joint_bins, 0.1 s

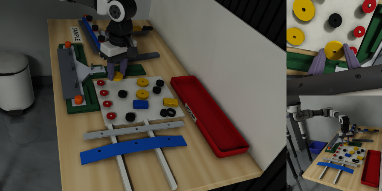R joints -64 82 91 113 97 91 15, 692 58 51, 1 -1 -100, -90 -44 0, 40. Torso joints 638. Base. Camera 512 -601 536, 31 71 -64, 95 -29 15

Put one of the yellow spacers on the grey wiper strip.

119 128 123 144 125 133 121 81 127 128 128 128
